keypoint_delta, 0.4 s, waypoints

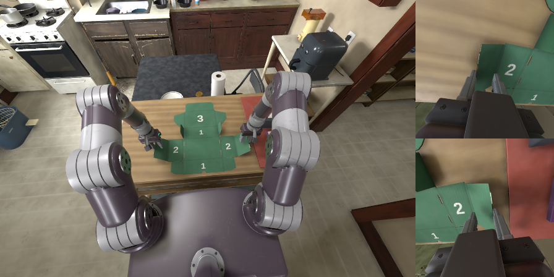R 210 747 459, -10 99 -1, 99 10 8, 39. L -275 747 421, 10 99 1, 99 -10 8, 38. Base. Head -6 58. Camera 1714, 0 85 53, 100 0 0

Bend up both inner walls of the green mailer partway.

R488492499495497498485501497 L512492501505497499515501500 B500500500
